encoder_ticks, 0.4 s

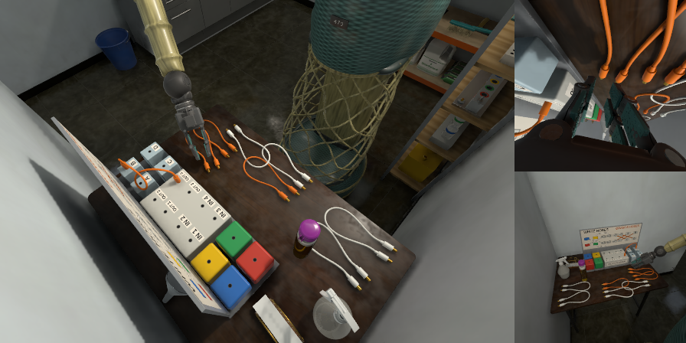R joints 111 47 33 114 122 2 -35, 704 -163 70, 33 62 -71, -88 48 0, 27. Torso joints 661. Base. Camera 951 336 801, -36 -35 -86, -65 76 -4
3316,2586,2418,3345,3432,2072,1649,27,661,0,0,2048

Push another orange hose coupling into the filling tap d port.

3221,2591,2501,3299,3404,2111,1616,27,661,0,0,2048
